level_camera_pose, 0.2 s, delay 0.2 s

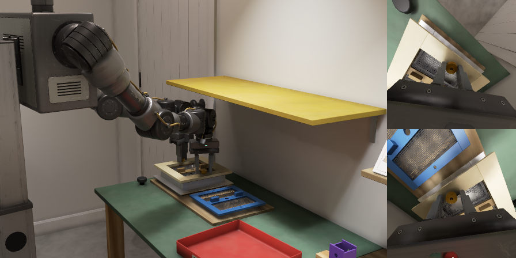R 39 601 1758, -1 100 0, -99 -1 -13, 40. L -49 600 1911, 0 100 0, 56 0 83, 26. Base. Camera 1456, 0 24 97, 100 0 0
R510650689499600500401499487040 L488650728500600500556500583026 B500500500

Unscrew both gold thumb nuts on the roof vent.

R510650690500600499400500499040 L488650728500600500478500597000
